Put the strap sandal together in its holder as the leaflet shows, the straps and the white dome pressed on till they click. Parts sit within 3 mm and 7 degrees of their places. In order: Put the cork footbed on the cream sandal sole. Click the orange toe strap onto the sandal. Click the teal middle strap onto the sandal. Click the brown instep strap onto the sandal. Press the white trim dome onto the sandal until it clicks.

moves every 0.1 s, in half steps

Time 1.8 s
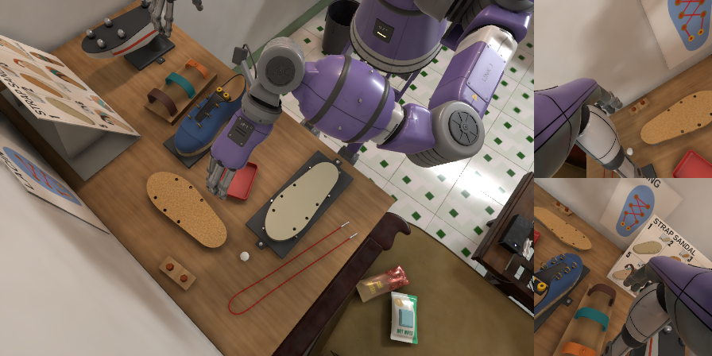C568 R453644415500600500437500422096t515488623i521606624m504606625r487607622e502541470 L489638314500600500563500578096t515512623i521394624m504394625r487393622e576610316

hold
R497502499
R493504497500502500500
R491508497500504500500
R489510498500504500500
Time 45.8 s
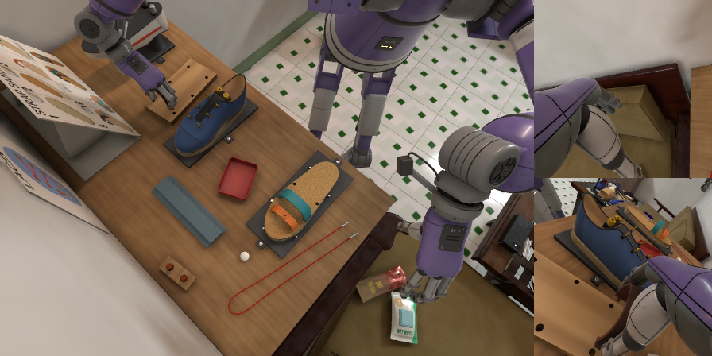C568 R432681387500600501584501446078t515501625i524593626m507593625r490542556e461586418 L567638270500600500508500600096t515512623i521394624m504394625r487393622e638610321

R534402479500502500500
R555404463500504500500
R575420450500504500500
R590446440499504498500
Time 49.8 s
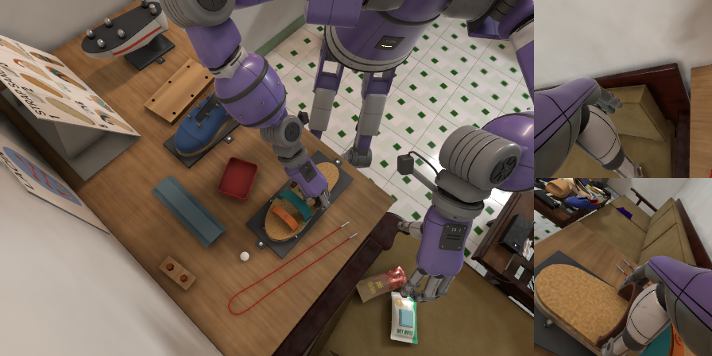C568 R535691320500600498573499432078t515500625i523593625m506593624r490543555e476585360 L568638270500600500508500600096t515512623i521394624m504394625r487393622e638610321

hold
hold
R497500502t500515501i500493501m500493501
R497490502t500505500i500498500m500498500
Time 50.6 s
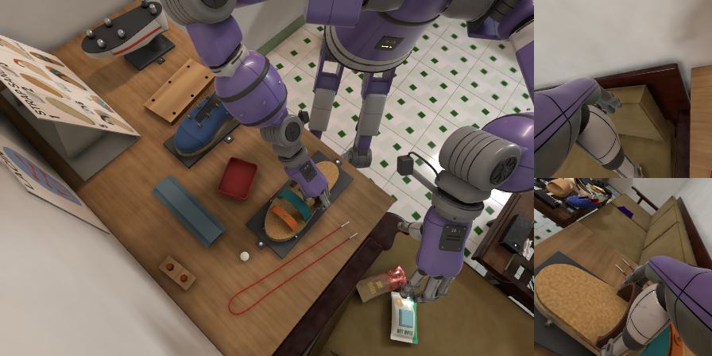C568 R534689320499600499573500432082t515498625i523596625m506595624r490543555e477583360 L567638270500600500508500600096t515512623i521394624m504394625r487393622e638610321

Rt500494499i500505500m500507500r500499502
Rt500495500m500507501r500499505
Rt500496500i500504500m500505501r500498508
Rr500498506
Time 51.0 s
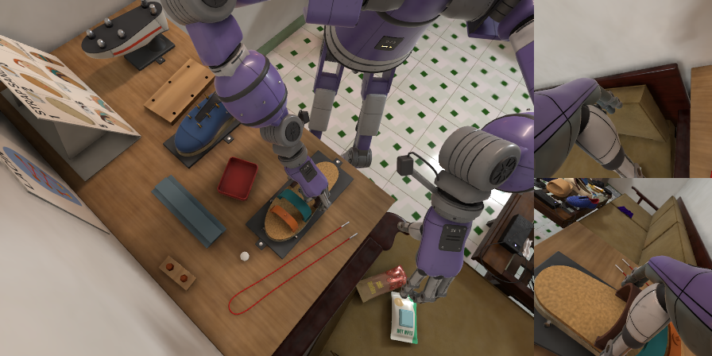C568 R534689320499600499573500432095t515492624i523601625m506603625r490541560e477583360 L567638270500600500508500600096t515512623i521394624m504394625r487393622e638610321

R500498500t500498500i500503500m500501500r500499505
R500486500t500496499i501504499m500504500r500500503
R500470500
R500446500
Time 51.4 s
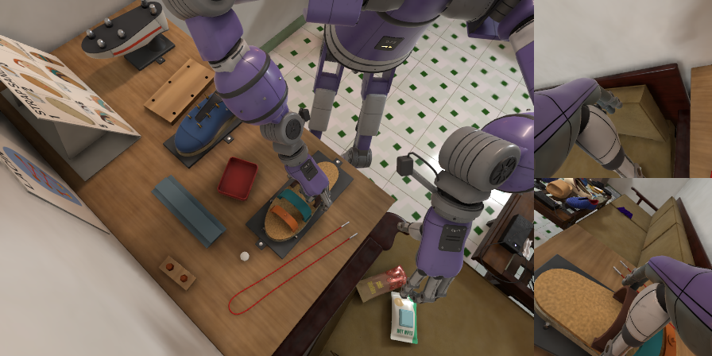C568 R534686320499600499573500432096t515489623i524605624m506606625r490540565e477580361 L567638270500600500508500600096t515512623i521394624m504394625r487393622e638610321

R500430500
R500440500
R500460500
R500480500
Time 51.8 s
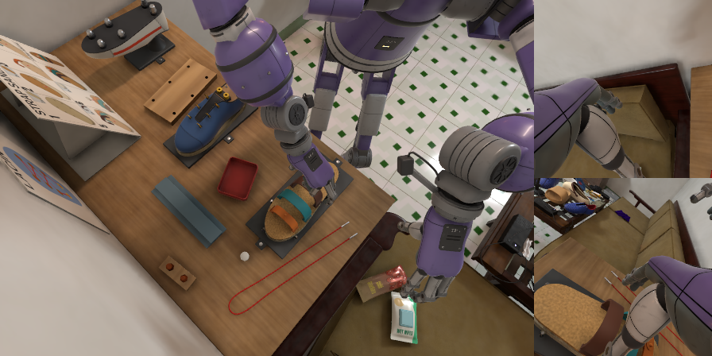C568 R534674320499600498573500432096t515488623i524606624m506606625r490540566e480568366 L567638270500600500508500600096t515512623i521394624m504394625r487393622e638610321

hold
hold
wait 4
Ri499500500m500496500
Ri496500500m499476497
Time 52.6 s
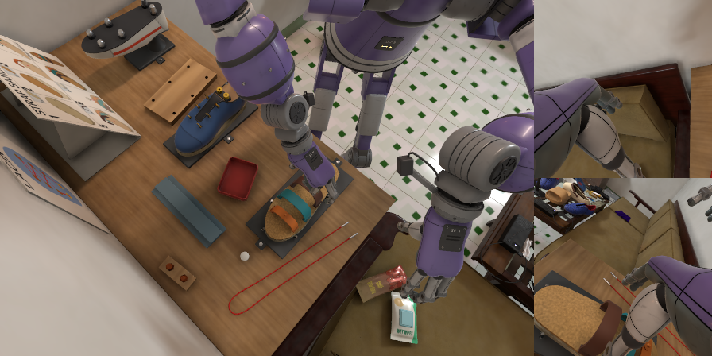C568 R534673320499600499573500432096t515488623i524606624m506606625r490540566e480567366 L567638270500600500508500600096t515512623i521394624m504394625r487393622e638610321

Ri493500500m499449480
Ri493500500m500445456
Rm501465456
Rm501488474
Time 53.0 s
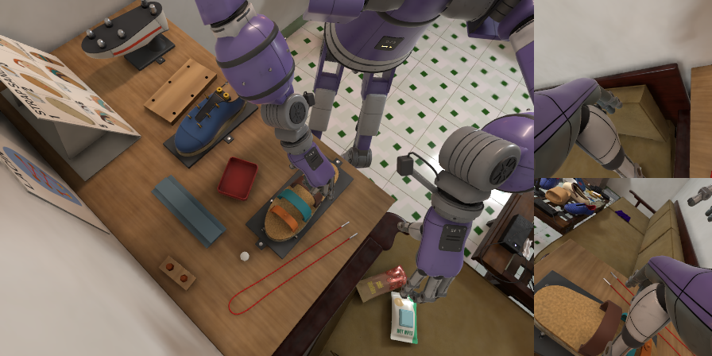C568 R534673320499600499573500432072t515488623i516605624m506546586r490540566e480567366 L567638270500600500508500600096t515512623i521394624m504394625r487393622e638610321

Ri499501500m501497493
Rm500499495
Rt500501500i499498500
R493492497t500506501i499492501
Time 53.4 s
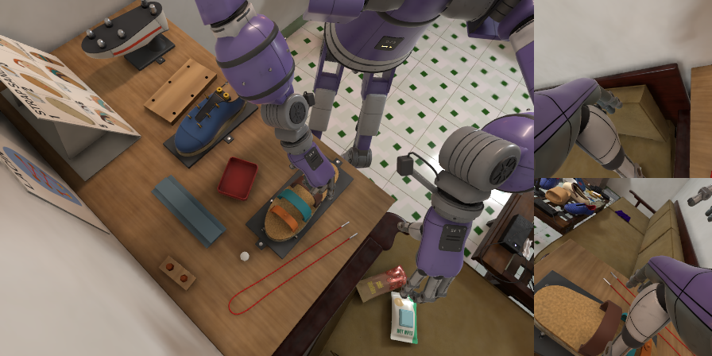C568 R534673320499600499573500432071t515488623i515605624m506544575r490540566e480567366 L567638270500600500508500600096t515512623i521394624m504394625r487393622e638610321

R483484492500502500500t500511501i499487501
R457488478500508500500t500514500i500485495
R429500463500516500500t500513496i500487490
R414516447502520499500t500512489i501487483
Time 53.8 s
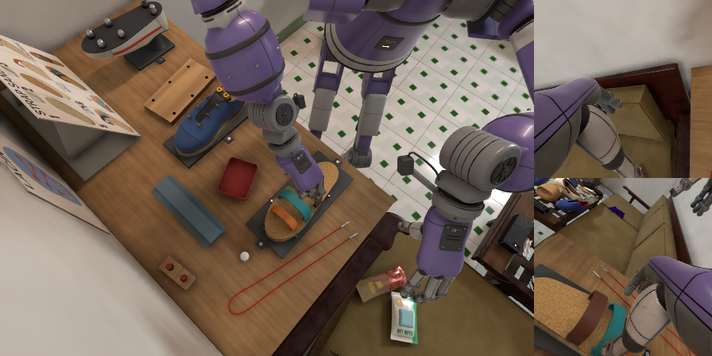C568 R525671316499600499569500427046t515504623i515586620m506544574r490540566e479566369 L567638270500600500508500600096t515512623i521394624m504394625r487393622e638610321

R411526435502522499500t501512484i501489488
R414534425500524500500t501509487i502490493
R419534419501526502500t501510492i501497498
R429538413501526502500t500504497i501496499
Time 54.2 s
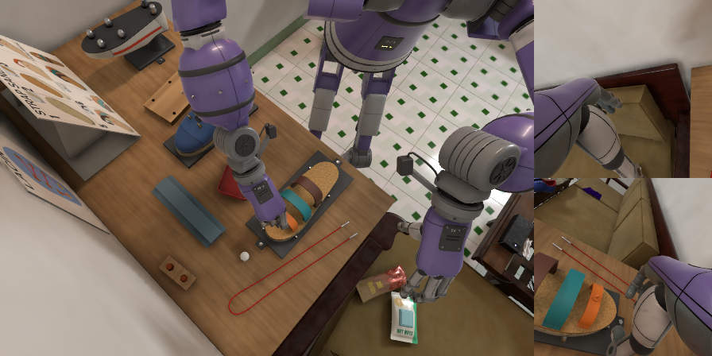C568 R506678300499600500555501416026t516517608i517573608m506544574r490540566e477574365 L567638270500600500508500600096t515512623i521394624m504394625r487393622e638610321

R439542409500524500500t500503499i500497500
R452552417497520499500t500503499
R465562430497518499500
R480556456498512501500t500499500i500499500
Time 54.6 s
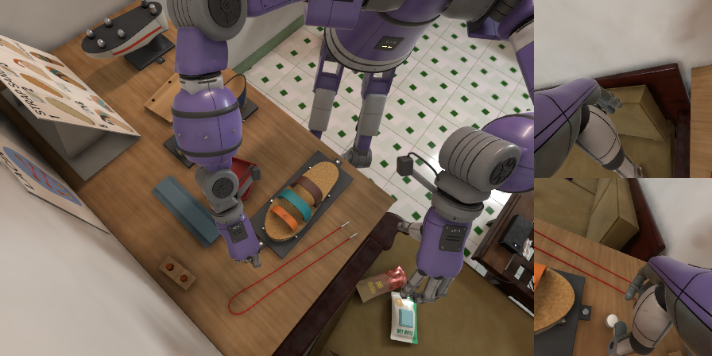C568 R495689282500600501541501409020t516522606i517570608m506544574r490540566e481587353 L567638270500600500507500600096t515512623i521394624m504394625r487393622e638610321

R494540480t500502500i500496499m500500498r500500499
R500524493498502501500t500501500i500500499m500499500r500500501
Rt500503499i500498499m500500499r500500499
Rt501501500i500502500m500500501r500500501
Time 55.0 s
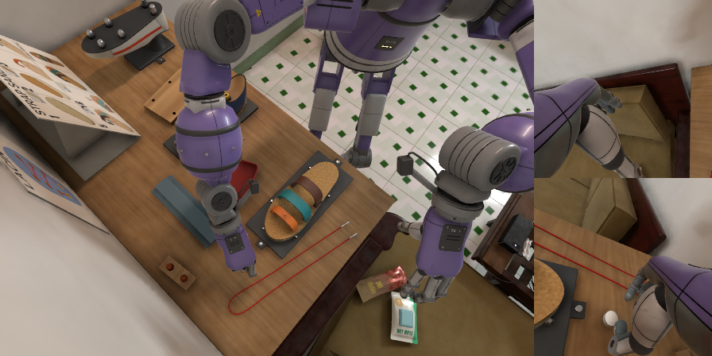C568 R495695279500600500539501408018t516523606i517569607m506543574r490540566e482593351 L567638270500600500508500600096t515512623i521394624m504394625r487393622e638610321

hold
Ri500502501
R500510500
R500524500
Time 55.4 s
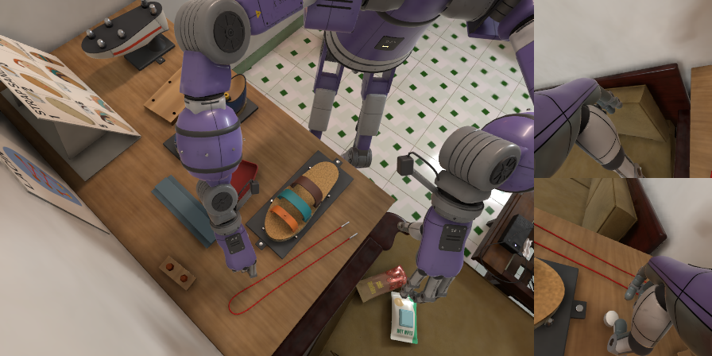C568 R495696279500600500539501408018t517524606i517570608m506543574r490540566e482593351 L567638270500600500508500600096t515512623i521394624m504394625r487393622e638610321

R499538503499500498500
R500544500
R500534500
R502522499
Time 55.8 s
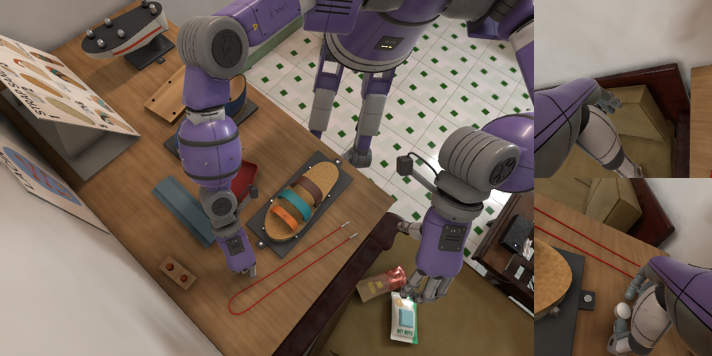C568 R495704279500600500539500408018t517524606i517571608m506543574r490540566e481601351 L567638270500600500508500600096t515512623i521394624m504394625r487393622e638610321

R500510500
hold
hold
Rt500504500i500496501
Rt500505500
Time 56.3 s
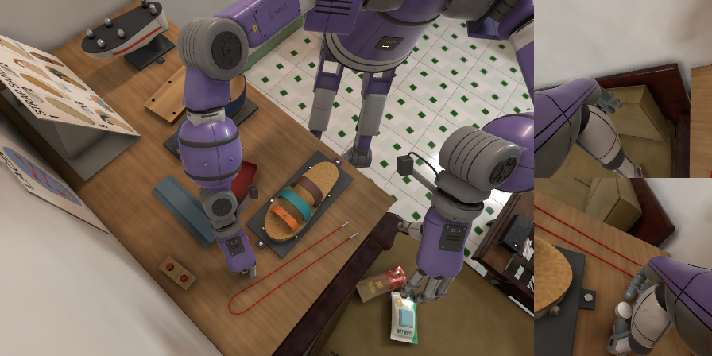C568 R495704279500600499539499408017t517524606i517570607m506543574r490540566e481602351 L567638270500600500508500600096t515512623i521394624m504394625r487393622e638610321

Ri500495500
Ri500495500
Ri500495500
Rt500501500
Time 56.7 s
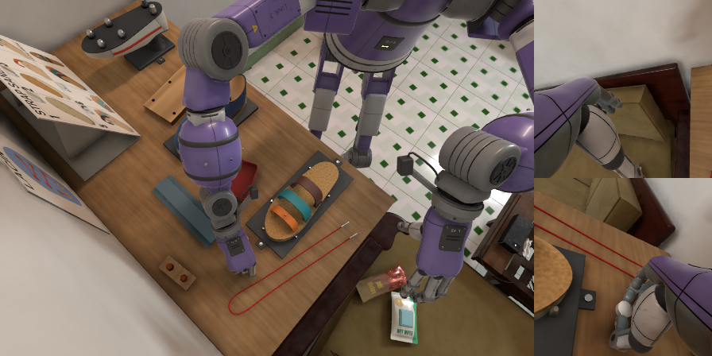C568 R495704279500600499539499408010t517529606i518564607m506543574r490540566e481602351 L567638270500600500508500600096t515512623i521394624m504394625r487393622e638610321

Rt500498500i500500501
Rt500501499i500498499m500500498r500500498
Rm500500497r500500497
Rt500503499i500497499m500500497
Rm500500497r500500497
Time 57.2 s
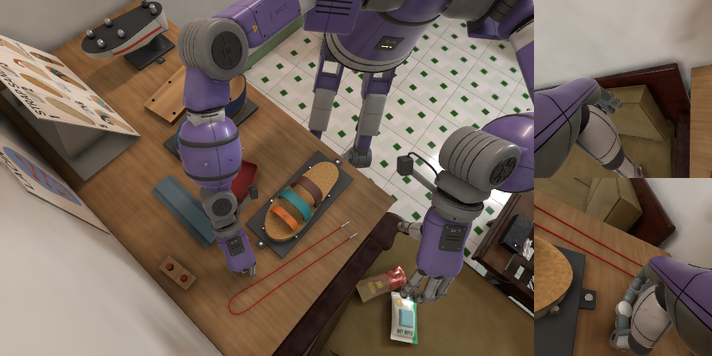C568 R495704279500600500539499408009t517529606i518563607m506543571r490540563e481602351 L567638270500600500508500600096t515512623i521394624m504394625r487393622e638610321

Rm500500497r500500497
Rm500500497
R500498500i500497500m500500497r500501498
R500486500m500501498r500501498
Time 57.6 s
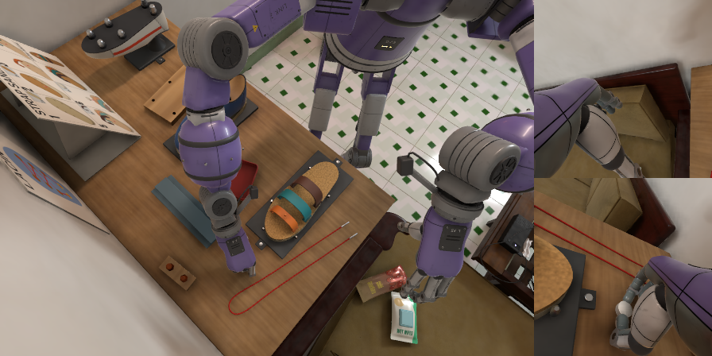C568 R495704279500600500539500408008t517530606i518563608m506544567r490541560e481602351 L567638270500600500508500600096t515512623i521394624m504394625r487393622e638610321

R509474506500496500500
R528464520500486500500
R549456541500476500500
R568442558500466500500
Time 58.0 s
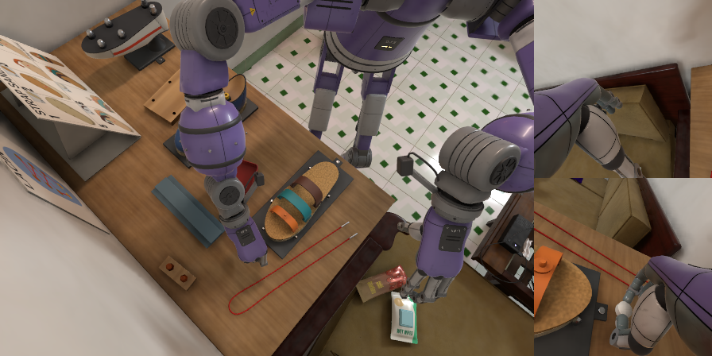C568 R502695286500600499550499413009t517530606i518563608m506544567r490542559e479594353 L567638270500600500508500600096t515512623i521394624m504394625r487393622e638610321

R577436569501460502500i501496498
R577434571503458501500
R567444564502464499500e499446524
R546464546502474499500
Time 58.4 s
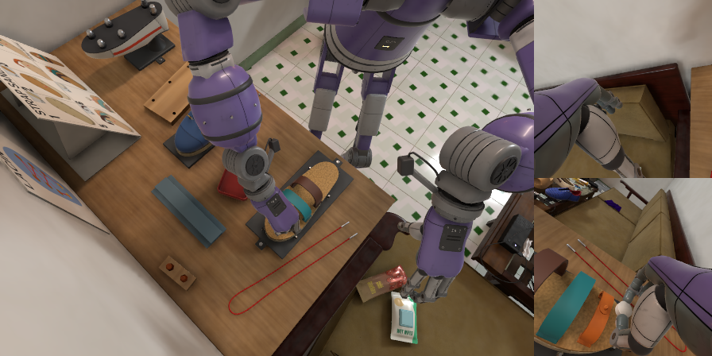C568 R517683300500600499572499430009t517530606i518562608m506544567r490542559e478580359 L567638270500600500508500600096t515512623i521394624m504394625r487393622e638610321

R526482528502484499500
R512494511502492499500
R504498502
hold
hold
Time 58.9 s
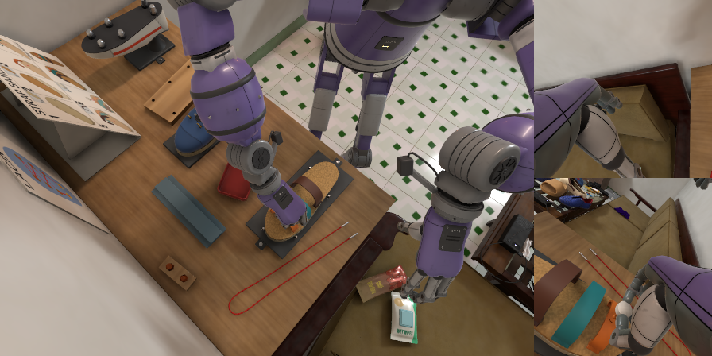C568 R519681302500600500575500434009t517530606i518562608m506544567r490542559e478578360 L567638270500600500508500600096t515512623i521394624m504394625r487393622e638610321

R500512500501500497500
R500522500499498496500
R497522499
R497518499499500498500
